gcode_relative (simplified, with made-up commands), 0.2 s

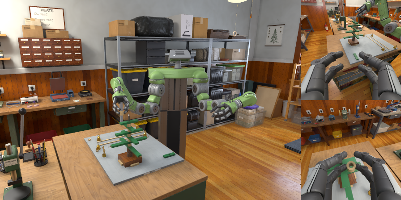R 589 -494 360, 83 13 -55, 15 -99 0, 15, tips 18 -16 147, 18 15 147, -18 17 147, -18 -17 147. L 632 98 321, 3 -92 -39, -100 -3 0, 38, tips 18 27 147, 18 -27 147, -18 -27 147, -18 27 147. Base. Camera 1832 -462 749, -96 11 -25, 12 99 0

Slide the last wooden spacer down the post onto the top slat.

T1 G91 G1 X15.0 Y25.0 Z23.6 A0.0 B0.0 C0.0 S15.1
T1 M100 (middle) 0.0 -0.9 -0.9
T1 M100 (ring) 0.0 1.5 -0.7
T2 G91 G1 X0.0 Y0.0 Z0.0 A0.0 B0.0 C0.0 S37.7
